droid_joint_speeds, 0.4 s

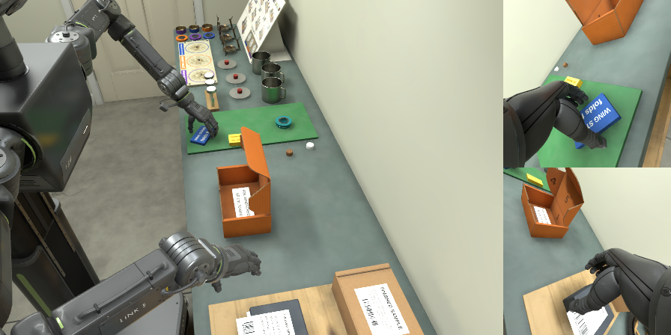R joints 64 74 -74 116 81 -48 -2, 474 -250 182, 0 0 -100, 73 68 0, 62, tips 12 2 105, 18 76 105, 3 76 105, -11 77 102, -23 78 91. L joints 80 97 -129 114 46 -10 24, 336 404 29, 0 0 -100, -93 36 0, 72, tips 12 3 105, 17 -82 105, 3 -82 105, -11 -82 102, -23 -83 89. Torso joints 831. Base. Camera 523 -674 889, -1 72 -69, 100 0 -2

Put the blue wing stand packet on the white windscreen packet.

[0.00, 0.00, 0.00, 0.00, 0.00, 0.00, 0.00, 0.23, 0.000, 0.000, 0.000, 0.000, 0.000, 0.000, 0.000, 0.000, 0.000, 0.000, 0.000, 0.000, 0.000, 0.000, 0.000, 0.00, -0.01, -0.01, -0.01, -0.05, 0.01, 0.05, 0.19, 0.000, -0.012, 0.000, 0.000, 0.012, 0.000, 0.000, 0.014, 0.000, 0.000, 0.012, 0.000, 0.000, 0.012, 0.005, 0.000, 0.000, 0.000, 0.000]
